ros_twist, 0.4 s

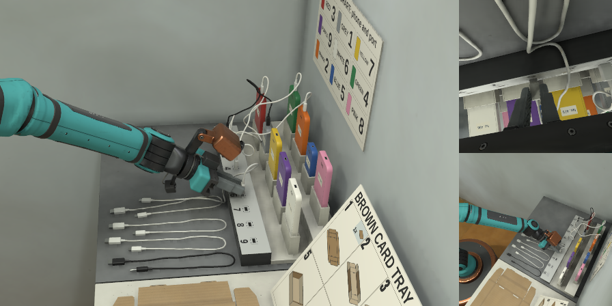R 787 -74 62, 71 -49 -50, 57 82 0, 15. Base. Camera -73 -940 976, 57 60 -56, 74 -67 3

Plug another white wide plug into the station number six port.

twist: {linear: {x: 0.000, y: 0.001, z: -0.024}, angular: {x: -0.01, y: -0.01, z: 0.00}}
gripper: {position: 0.000}
cmd_vel: {linear: {x: 0.000, y: 0.000}, angular: {z: 0.000}}
